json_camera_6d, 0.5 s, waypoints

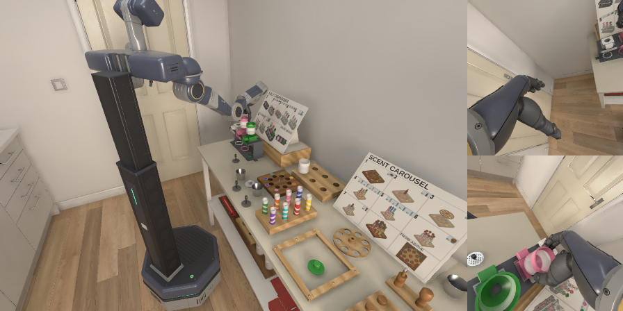R 70 -238 1517, 5 87 49, -81 -25 52, 54, tips 14 11 124, 24 81 126, 6 80 125, -10 40 66, -21 39 60. L -481 -466 1482, 4 86 51, -60 43 -68, 96, tips 15 12 123, 21 -106 124, 4 -106 125, -13 -107 122, -28 -104 102. Base. Camera 803, -4 -86 -51
{"right": {"position": [0.070, -0.238, 1.517], "rotation": [-0.579, 0.424, -0.697, -0.814, -0.251, 0.523], "gripper": 0.054, "thumb": [0.014, 0.011, 0.124], "index": [0.024, 0.081, 0.126], "middle": [0.006, 0.080, 0.125], "ring": [-0.010, 0.040, 0.066], "little": [-0.021, 0.039, 0.060]}, "left": {"position": [-0.481, -0.466, 1.482], "rotation": [0.802, 0.277, -0.530, -0.597, 0.428, -0.679], "gripper": 0.096, "thumb": [0.015, 0.012, 0.123], "index": [0.021, -0.106, 0.124], "middle": [0.004, -0.106, 0.125], "ring": [-0.013, -0.107, 0.122], "little": [-0.028, -0.104, 0.102]}, "base": [0.000, 0.000, 0.000]}

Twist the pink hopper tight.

{"right": {"position": [0.070, -0.237, 1.518], "rotation": [-0.976, 0.143, -0.161, -0.211, -0.473, 0.856], "gripper": 0.036, "thumb": [0.017, 0.036, 0.121], "index": [0.023, 0.068, 0.124], "middle": [0.006, 0.068, 0.123], "ring": [-0.010, 0.040, 0.061], "little": [-0.020, 0.040, 0.055]}, "left": {"position": [-0.480, -0.466, 1.481], "rotation": [0.802, 0.277, -0.530, -0.597, 0.428, -0.679], "gripper": 0.096, "thumb": [0.015, 0.012, 0.123], "index": [0.021, -0.106, 0.124], "middle": [0.004, -0.106, 0.125], "ring": [-0.013, -0.107, 0.122], "little": [-0.028, -0.104, 0.102]}, "base": [0.000, 0.000, 0.000]}
